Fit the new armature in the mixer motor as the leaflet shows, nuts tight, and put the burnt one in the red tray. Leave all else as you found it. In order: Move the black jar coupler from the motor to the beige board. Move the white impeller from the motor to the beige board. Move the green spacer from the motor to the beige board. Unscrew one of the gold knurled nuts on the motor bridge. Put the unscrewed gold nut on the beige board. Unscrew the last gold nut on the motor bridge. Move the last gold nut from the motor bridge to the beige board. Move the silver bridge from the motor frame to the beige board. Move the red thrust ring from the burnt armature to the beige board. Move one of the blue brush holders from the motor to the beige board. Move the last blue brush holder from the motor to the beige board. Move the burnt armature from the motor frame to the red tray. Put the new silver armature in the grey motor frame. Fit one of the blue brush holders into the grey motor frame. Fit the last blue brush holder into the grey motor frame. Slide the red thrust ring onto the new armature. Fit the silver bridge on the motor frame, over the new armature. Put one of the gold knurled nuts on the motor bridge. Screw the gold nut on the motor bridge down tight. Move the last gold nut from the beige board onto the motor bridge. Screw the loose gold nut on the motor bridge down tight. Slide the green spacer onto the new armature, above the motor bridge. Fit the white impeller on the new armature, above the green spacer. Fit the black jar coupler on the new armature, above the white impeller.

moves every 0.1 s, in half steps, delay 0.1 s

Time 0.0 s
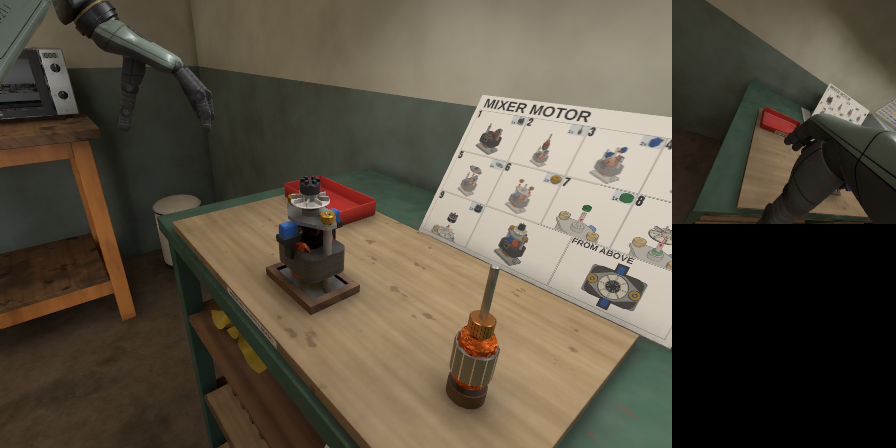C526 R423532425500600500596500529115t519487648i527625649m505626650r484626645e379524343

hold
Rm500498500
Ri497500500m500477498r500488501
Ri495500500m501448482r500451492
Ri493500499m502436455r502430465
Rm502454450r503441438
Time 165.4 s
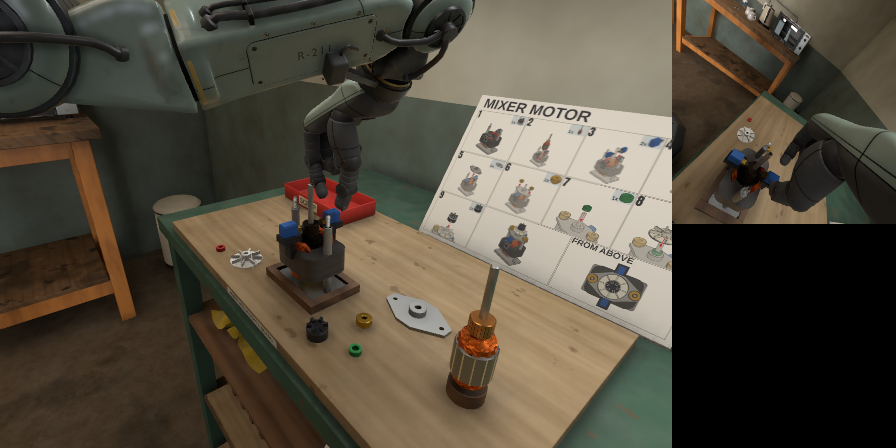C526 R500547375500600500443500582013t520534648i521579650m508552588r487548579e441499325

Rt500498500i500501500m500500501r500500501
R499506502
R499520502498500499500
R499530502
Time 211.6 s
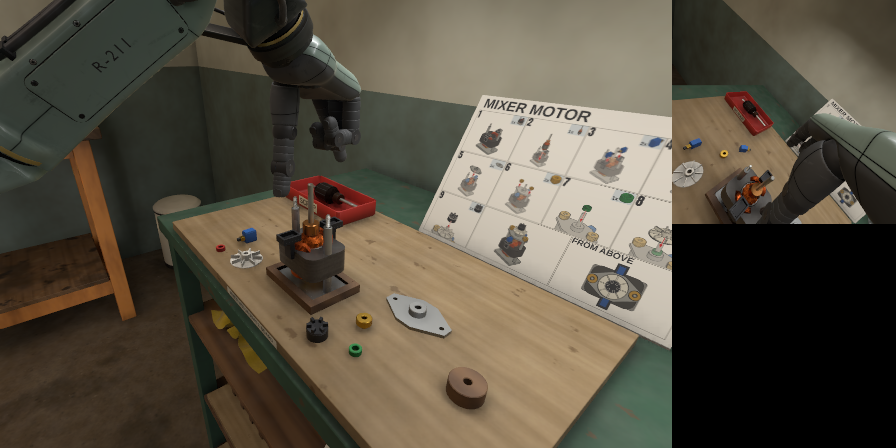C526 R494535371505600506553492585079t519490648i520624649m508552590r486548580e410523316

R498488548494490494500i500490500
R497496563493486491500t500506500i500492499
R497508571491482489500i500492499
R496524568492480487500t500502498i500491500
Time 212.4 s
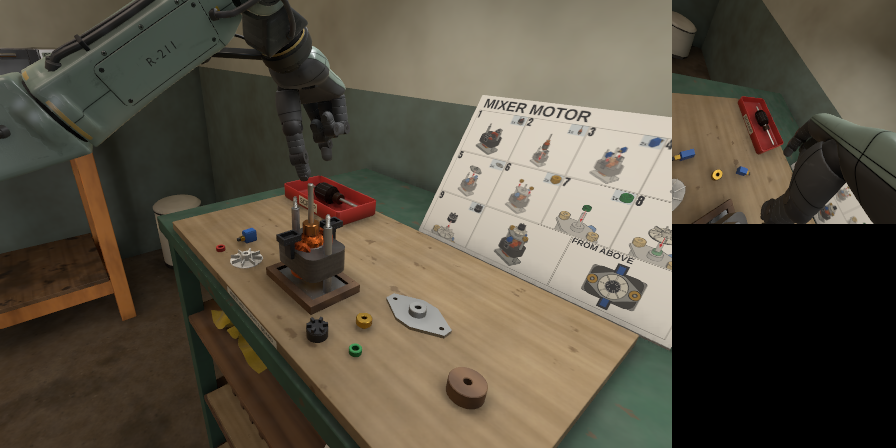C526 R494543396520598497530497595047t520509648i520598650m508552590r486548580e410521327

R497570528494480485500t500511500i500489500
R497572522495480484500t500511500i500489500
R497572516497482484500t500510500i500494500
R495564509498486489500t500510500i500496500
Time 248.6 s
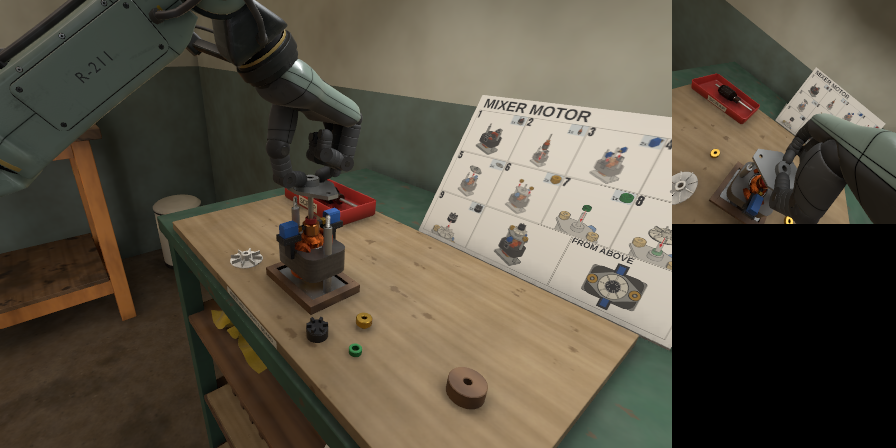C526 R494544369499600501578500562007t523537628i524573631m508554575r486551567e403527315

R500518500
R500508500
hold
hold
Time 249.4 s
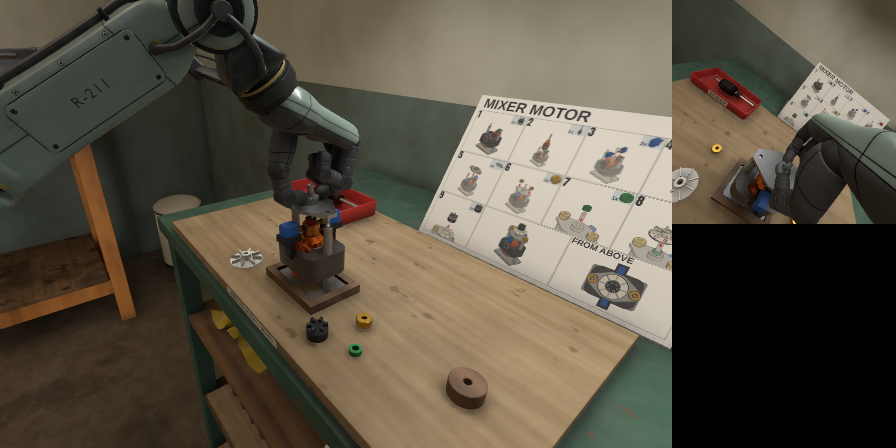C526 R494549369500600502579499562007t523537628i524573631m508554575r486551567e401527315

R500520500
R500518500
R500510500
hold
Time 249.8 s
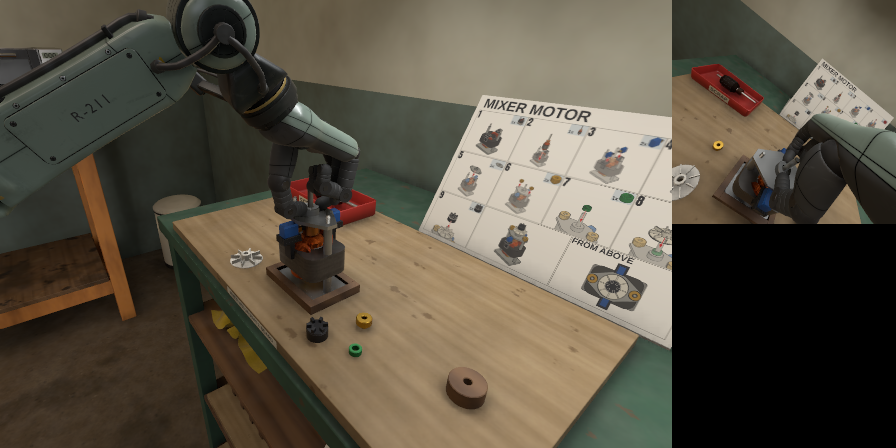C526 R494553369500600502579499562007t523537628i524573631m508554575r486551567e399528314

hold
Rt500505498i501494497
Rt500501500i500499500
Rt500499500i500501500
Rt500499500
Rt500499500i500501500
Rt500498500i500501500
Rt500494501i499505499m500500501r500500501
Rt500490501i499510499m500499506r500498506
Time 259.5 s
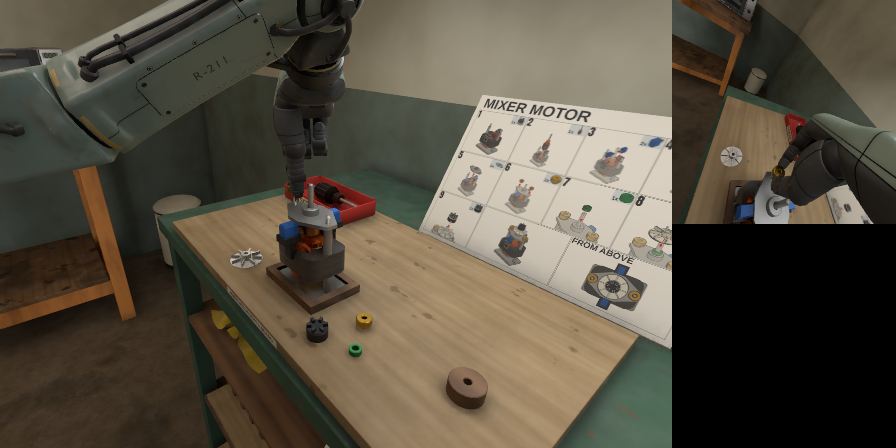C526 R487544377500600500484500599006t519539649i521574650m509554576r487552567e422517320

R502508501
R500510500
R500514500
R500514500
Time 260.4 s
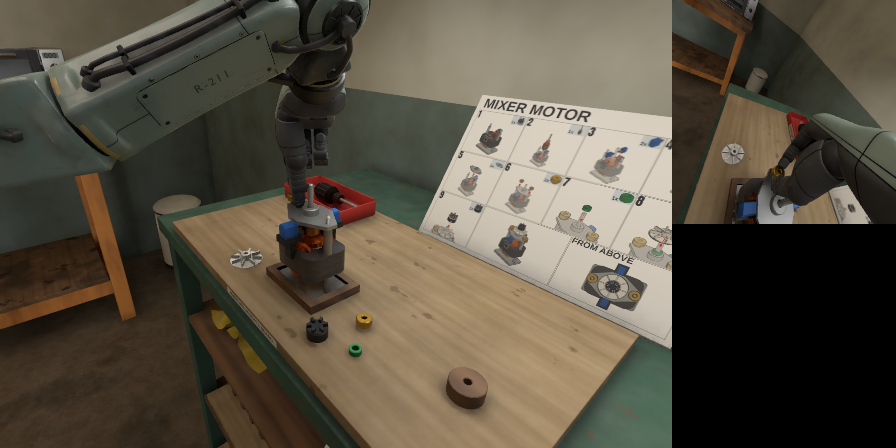C526 R488547378500600500488500599006t519539649i521573650m509554576r487552567e419519319

R496500499500574500500t502509497
R498502499500578500500t502510497i501492498
R498502499501578498500t503512496i502489497
R497502501501576498500t503514496i502488496
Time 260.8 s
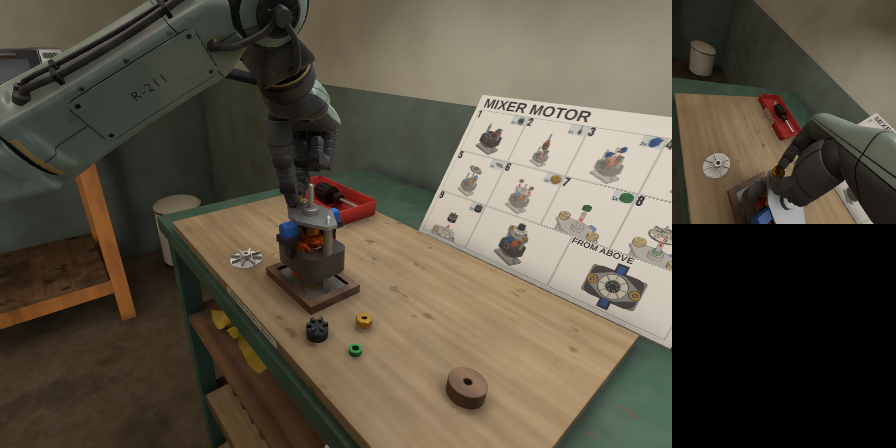C526 R487547377499600500543500590006t519539649i521573650m509554576r487552567e405525317

R497502501500574500500t503515496i502487496
R497502501498574499500t504516495
R497502501499572497500
R497500501499570497500
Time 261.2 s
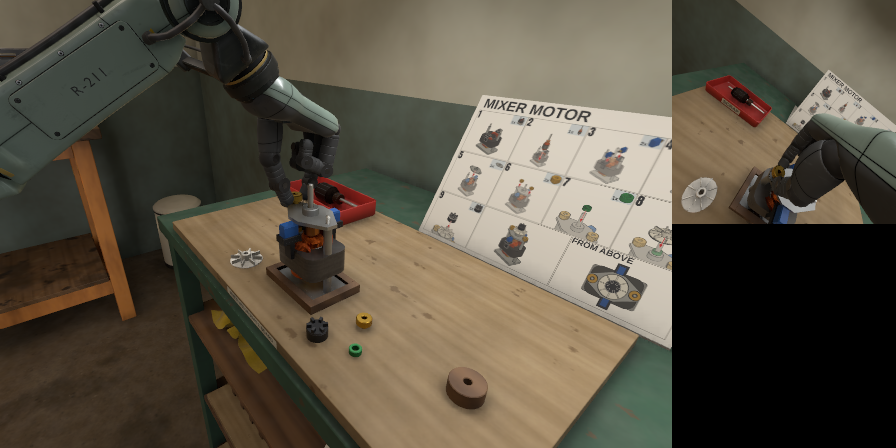C526 R487547377499600500585500552005t518539648i521572650m509554576r487552567e397528318

R497500503500572500500
R499502504500572500500
R499500502498550499500
R499500502498520499500
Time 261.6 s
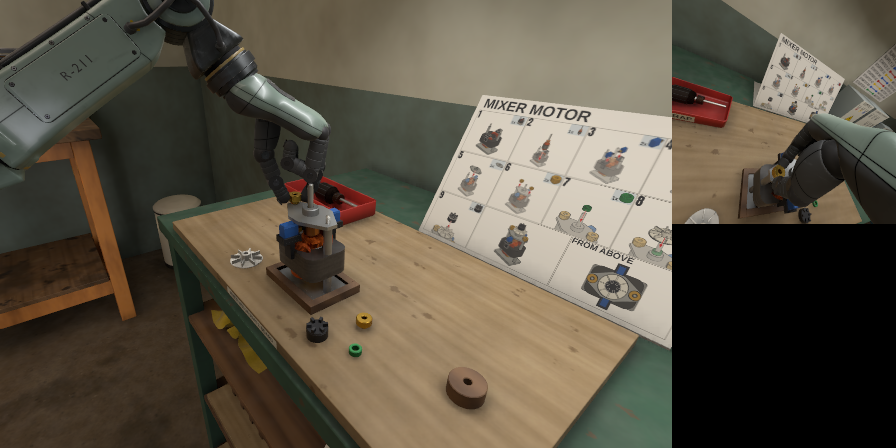C526 R487547377500600501600500503005t518540648i521573650m509554576r487552567e396527323

hold
R501500503
Rt505513496i502488496
R501500503500502500500t502506499i501495499
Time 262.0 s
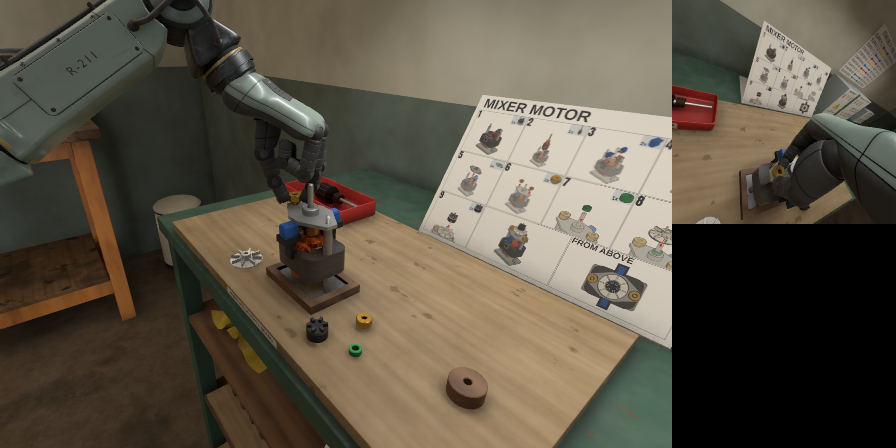C526 R486547377500600500600500498005t518540648i521573650m509554576r487552567e396527323

R501500503500506500500t499500500i500501500
Rt499500500
Rt501500500i500501500
R499500502500480500500t501500500i500501500
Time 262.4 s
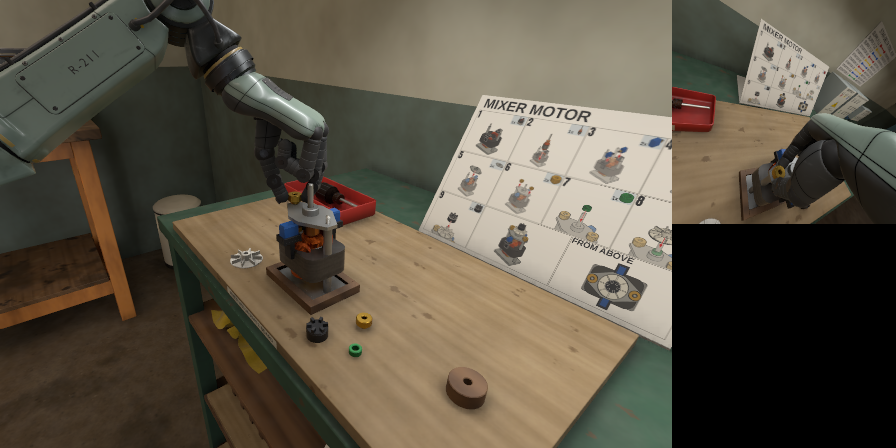C526 R487547377500600500600500495008t517538649i521574650m509554576r487552567e396527324

R501500503500448500500t501498500i499502500
R503500499500432500500t501496499i499504499
R501500498500428500500t501496499
R500498500502428501500i500503500m500500502r500499503
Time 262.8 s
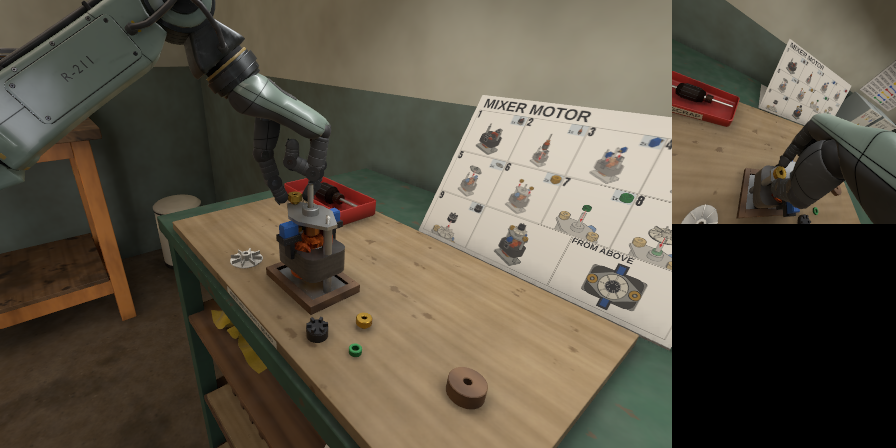C526 R487547377500600500594500534012t518535648i521577650m509554576r487552567e396528319

R502498501502428501500t501499501m500499507r500498506
R503500499502428501500r500499506
R501500498502428501500m499500506r500499507
R500498500500424500500m499502504r500499506
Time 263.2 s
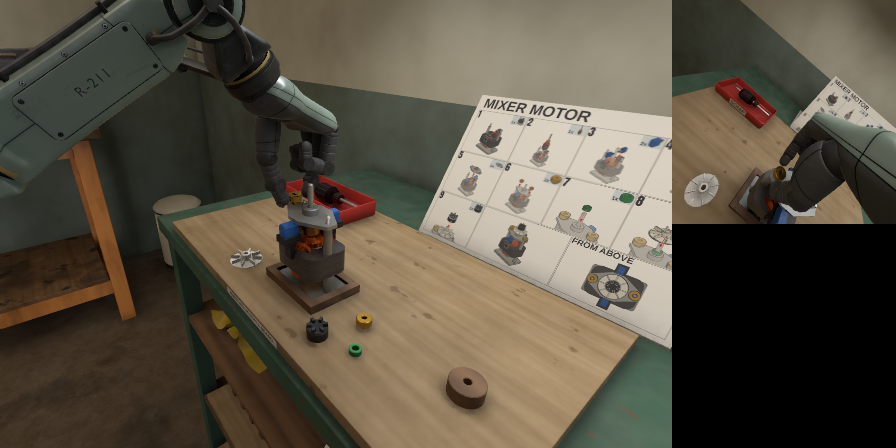C526 R487547377500600500561500579014t519533649i521580650m509553582r487550573e403526317

R502498501500422500500m500500503r500498505
R502500501501422503500m500500503r500499503
R500500500501424503500
R500498500499438502500m500500502
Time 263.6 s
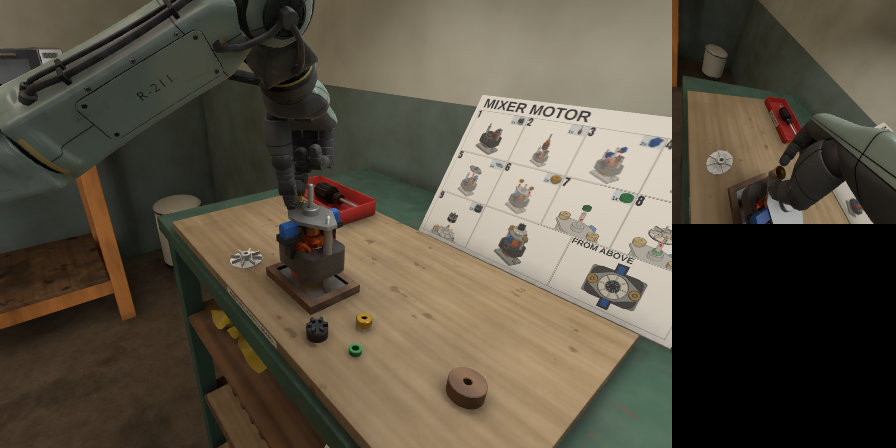C526 R487547377501600500506500600014t519533649i521580650m508553586r487548579e416520319

R500498500499466502500m500500502
hold
Rm500499502
hold
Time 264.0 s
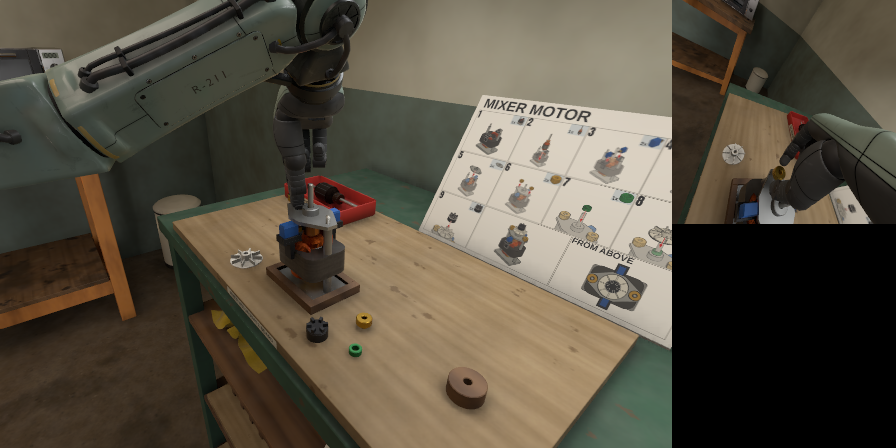C526 R487547377500600500484500599014t519533649i521580650m508553588r487548579e420517320

Rt500504500i500498500
R500502500t500506500i500495500
R500502500t500506500
Rt500505500i500495500
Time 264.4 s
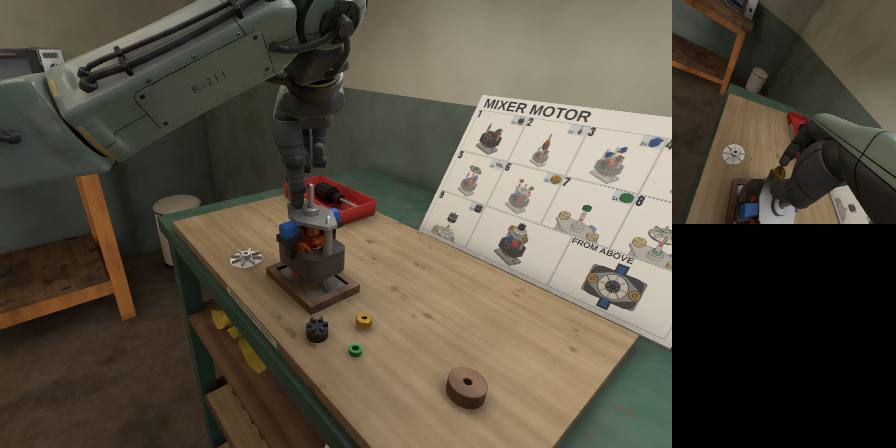C526 R487547377500600500484500599008t519537649i521577650m508552589r487548579e420517320

Rt500500499i500495500
Rt501505498i501496499
R500502500500512500500t501511497i501491497m500500497r500500497
R500502500500540500500t502517495i503486495m500500496r500500496
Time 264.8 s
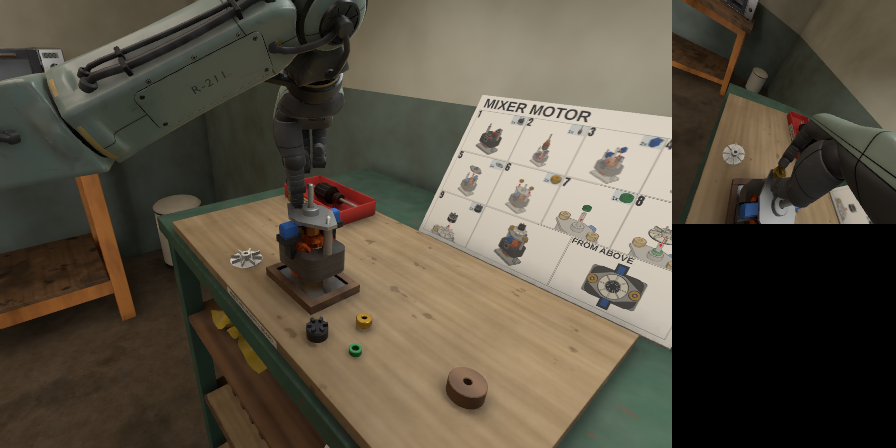C526 R487547377500600500488500599006t519538649i521574650m508553589r487548579e420518320

R499500497500564500500t502517495
R498500499501574498500i502487496m500500496r500500497
R500500500501578498500m500500496r500500497
R500500500500578500500t505515496m500500496r500500497
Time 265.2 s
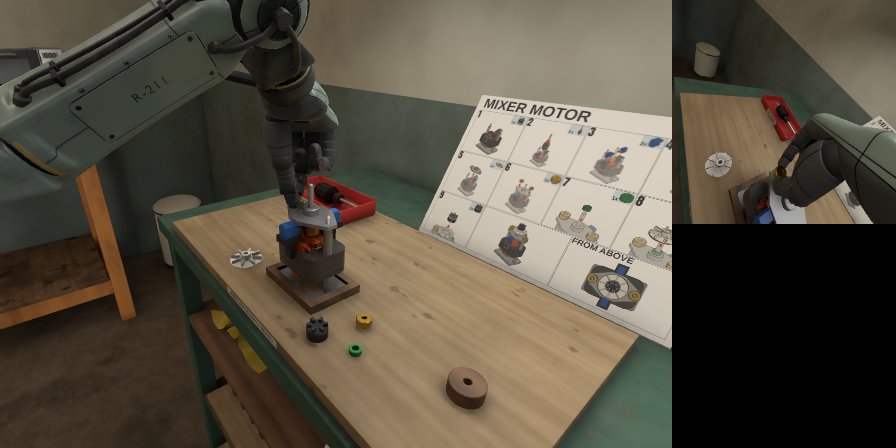C526 R487547377500600500541500591004t517540648i522573650m508553583r487548574e407525317

R500500500500574500500m500500496r500501497
R500500500499572497500m500500496r500501497
R500500500499572497500
R500500500499572497500m500500497r500501497
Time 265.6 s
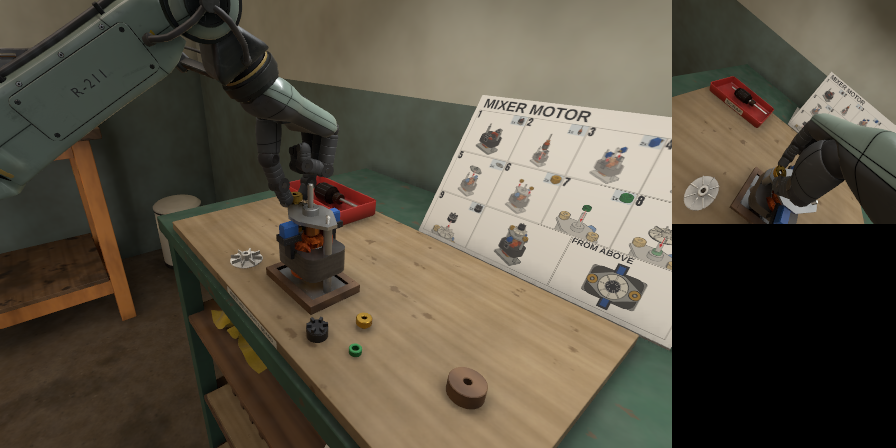C526 R487547377500600501584500555004t518540648i522573650m508553579r487549570e397528318

R500500500498572499500
R501500498498572499500t505515496m500501498r500501498
R501500498498566499500
R500498500498540499500
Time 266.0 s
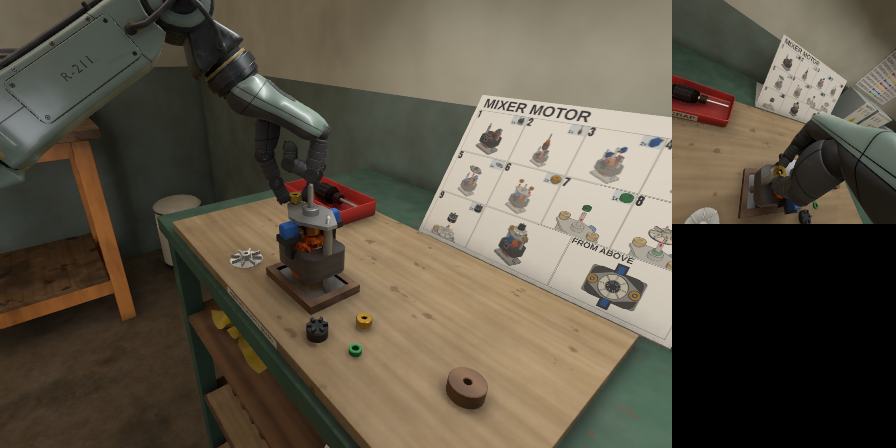C526 R486547377500600501600500504005t519540649i522573650m508554576r487551568e396527323

hold
hold
R500500500500504500500t503512497i501490497r500501500
R502500501500506500500t501504499i500497499
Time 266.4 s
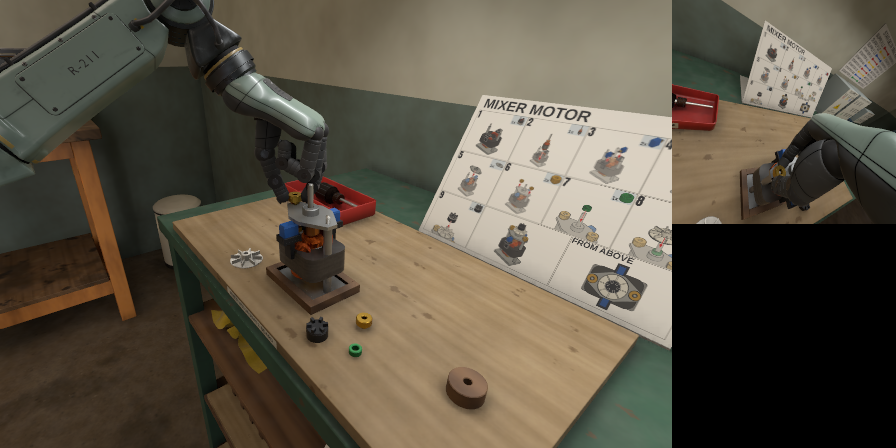C526 R486547377500600500600500497005t519540649i521573650m508554576r487551568e396527324

R502498501500504500500t500499500i500501500r500499500
R500498500500498500500r500499500
R500498500500470500500i500501500
R500500500500440500500t501500500i500501500
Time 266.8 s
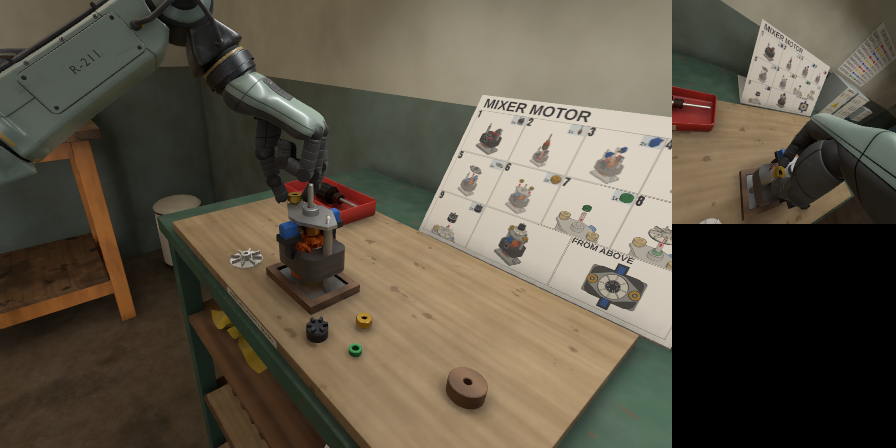C526 R487547377500600500600500505008t519537649i521575650m508554576r487550568e396527323

R501500498500430500500t501498500i500503500
R501500498500428500500t500496500i500504500
R502500501502428501500m500500501r500500501
R502498501502428501500i499501500m500499506r500499506
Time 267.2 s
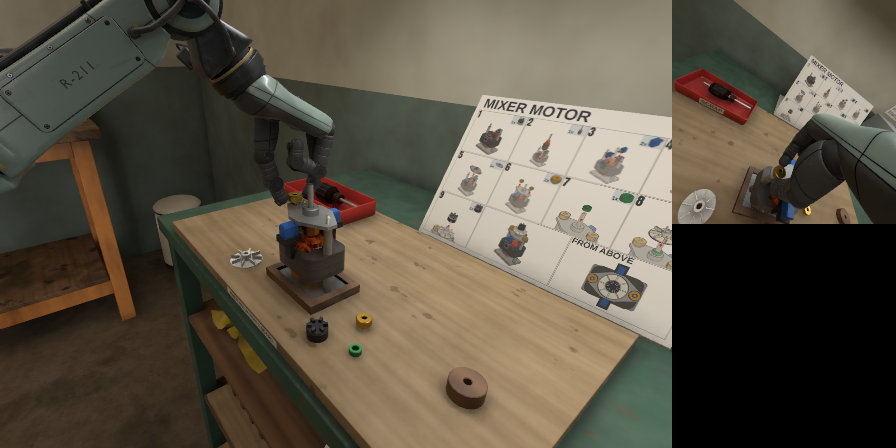C526 R487547377500600499583500556013t519534649i521579650m508554576r487550568e398528318

R502498501502428501500m500500507
R500500500502426501500m500500507r500499507
R500500500502422501500m500501505r500499506
R500500500501422503500r500499505
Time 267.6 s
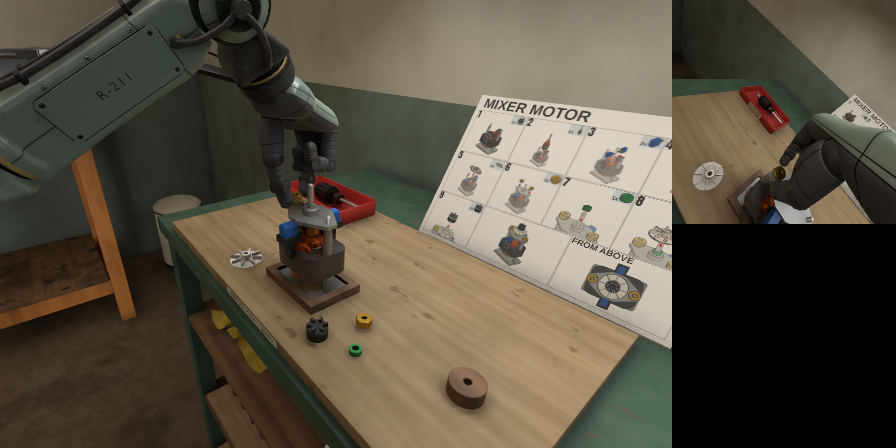C526 R487547377501600500538500592014t519533649i520579650m508553584r487549576e407525317

R500500500499422502500m499500503
R500498500499424502500
R500498500501446503500m500500502r500500501
R500498500501476503500m500500502
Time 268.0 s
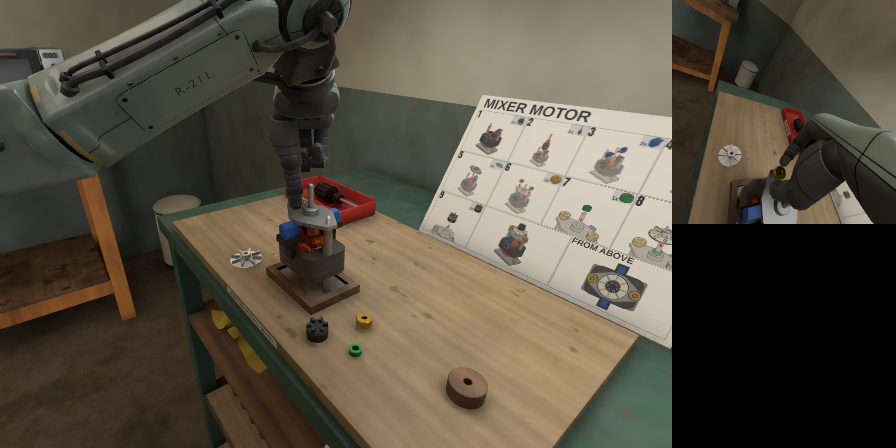C526 R487547377500600500487500599014t519533649i520579650m508553587r487548579e420518320

hold
Rm500499502
Rt500501500
R500502500t500505500i500496500
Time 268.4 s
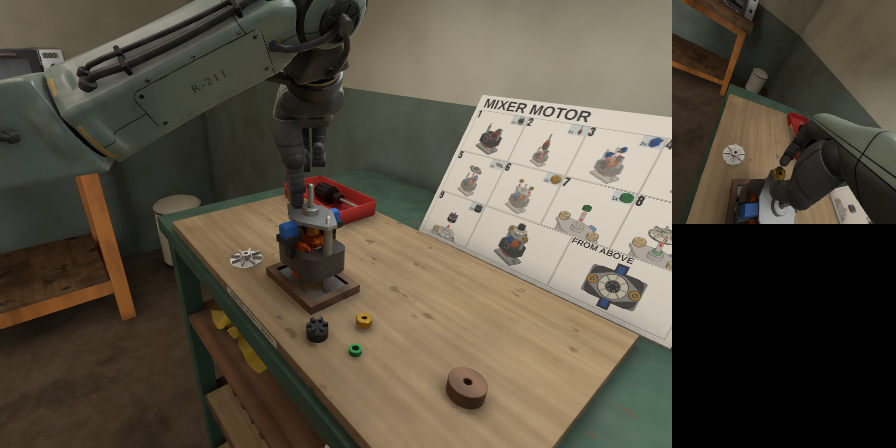C526 R487547377500600500484500599013t519534649i520579650m508552590r487548580e421517320

R500504500t500506500i500495500
R500504500t500506500
Rt500501500i501495500
Rt501504499i501497499
